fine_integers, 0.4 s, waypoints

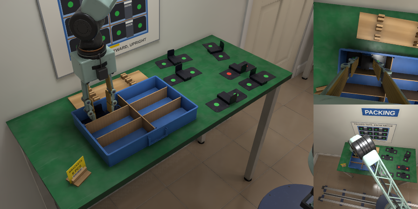R 675 594 46, 0 0 -100, -4 -100 0, 60. Camera -104 962 758, 60 -48 -63, -63 -78 -1
67517,59400,4613,-31399,559,-27,5992

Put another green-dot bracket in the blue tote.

67741,55822,10667,-31411,559,-2,5991
